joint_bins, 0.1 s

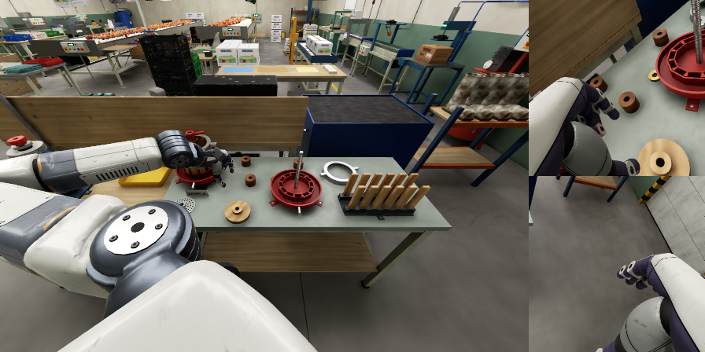R joints 113 67 -61 90 -96 106 -159, 491 -426 549, 0 0 -100, 100 0 0, 96, tips 15 -12 123, 21 106 124, 4 106 125, -13 107 122, -28 104 102. L joints 87 131 -96 137 60 -45 54, 309 500 219, 18 -12 -98, -84 -53 -9, 34, tips 15 -13 124, 15 -80 125, 6 -44 74, -10 -40 66, -22 -39 60. Torso joints 731. Head 50 43. Camera 104 63 648, 48 56 -68, 76 -65 0

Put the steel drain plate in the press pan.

128 128 128 128 128 128 128 255 128 128 128 128 128 128 128 128 128 128 128 128 128 128 128 130 136 118 122 123 137 132 91 128 128 128 128 128 128 128 128 128 128 128 128 128 128 128 128 128 128
